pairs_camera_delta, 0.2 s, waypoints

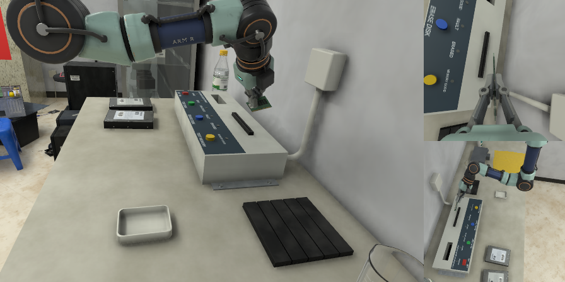R 106 -101 666, 17 46 87, 81 -57 14, 2. Base. Camera 1180, 9 -90 -43

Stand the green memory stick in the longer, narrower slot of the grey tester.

position x=-4 y=-8 z=+27 rotation rx=+8.5 ry=-4.6 rz=+17.1 grip=-2 | base forward=+0 left=+0 turn_left=+0.0
